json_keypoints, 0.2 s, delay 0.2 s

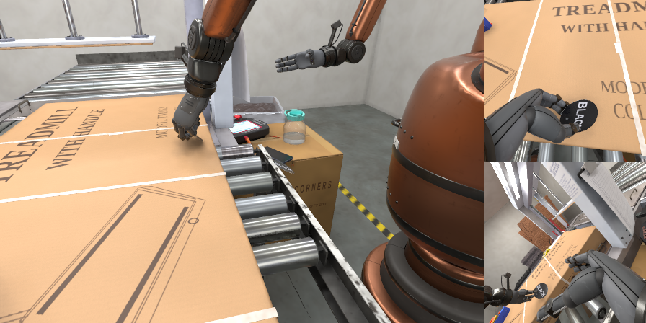R 517 -101 1037, 9 100 2, 96 -8 -26, 81, tips 13 -10 103, 18 89 104, 3 90 105, -11 90 102. L 616 253 919, 33 -58 -75, -15 -81 56, 15, tips 13 -24 104, 20 -53 105, 5 -52 105, -8 -35 49. Camera 171 733 1161, 47 -75 -46, -85 -53 -1
{"right": {"points": [506.6, -220.6, 1034.9, 468.8, -97.1, 1050.3, 565.6, -105.2, 1024.1], "thumb": [12.5, -10.3, 103.3], "index": [17.8, 89.0, 104.3], "middle": [3.3, 89.6, 105.3], "ring": [-10.6, 89.9, 102.2]}, "left": {"points": [576.8, 322.9, 1008.6, 613.6, 239.1, 929.0, 618.9, 267.9, 909.1], "thumb": [12.6, -24.5, 104.0], "index": [20.0, -53.1, 105.0], "middle": [5.4, -51.8, 104.9], "ring": [-8.3, -35.1, 49.0]}}

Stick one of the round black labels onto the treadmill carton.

{"right": {"points": [506.6, -220.4, 1034.9, 468.9, -96.9, 1050.3, 565.6, -105.0, 1024.1]}, "left": {"points": [574.7, 286.0, 1024.4, 616.6, 224.1, 927.0, 619.0, 273.8, 910.5], "thumb": [12.6, -18.2, 103.8], "index": [19.9, -59.8, 105.0], "middle": [5.4, -67.8, 103.8], "ring": [-8.3, -33.8, 54.5]}}
